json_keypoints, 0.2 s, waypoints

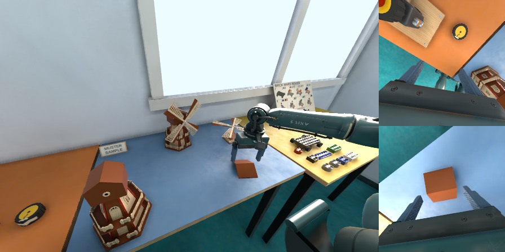R 389 -409 61, -1 0 -100, 33 94 0, 99. L 385 361 171, 0 -1 -100, 35 -94 1, 87. Base. Camera 113 -35 450, 80 -33 -50, -38 -92 0
{"right": {"points": [389.7, -409.1, 181.3, 369.1, -465.6, 61.5, 408.7, -353.1, 61.1]}, "left": {"points": [385.3, 361.4, 291.2, 403.8, 310.5, 171.5, 366.2, 410.6, 170.9]}, "base": [0.0, 0.0, 0.000]}

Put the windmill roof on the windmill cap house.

{"right": {"points": [391.6, -411.6, 146.8, 371.5, -467.6, 26.8, 410.3, -354.9, 26.9]}, "left": {"points": [385.3, 360.8, 291.2, 403.9, 309.9, 171.5, 366.2, 409.9, 170.8]}, "base": [0.4, 0.2, 0.000]}
